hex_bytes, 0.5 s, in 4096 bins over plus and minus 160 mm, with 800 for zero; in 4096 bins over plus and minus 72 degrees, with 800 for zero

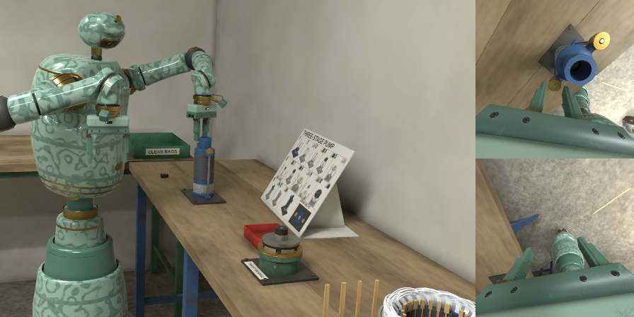R -351 345 1560, 0 100 -1, -94 0 -34, 86. L -117 351 2023, -1 100 -1, -65 -1 -76, 31. Base. Camera 1412, 1 20 98, 100 -5 0

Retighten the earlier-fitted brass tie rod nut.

80080080080080080037C88A8556458087FF4E7B87800800800
